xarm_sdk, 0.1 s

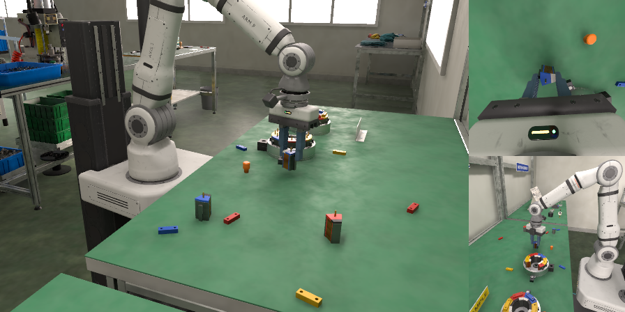R 476 49 57, 0 0 -100, -99 14 0, 33. Base. Camera 848 -796 389, -50 79 -35, 84 54 1
arm.set_servo_cartesian([475.6, 49.5, 56.9, 179.9, 0.1, -98.3])
arm.set_gripper_position(258)
base.move(0.0, 0.0, 0.0)

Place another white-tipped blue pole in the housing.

arm.set_servo_cartesian([467.2, 83.2, 98.8, 179.9, 0.1, -86.8])
arm.set_gripper_position(0)
base.move(0.2, 0.0, 0.0)
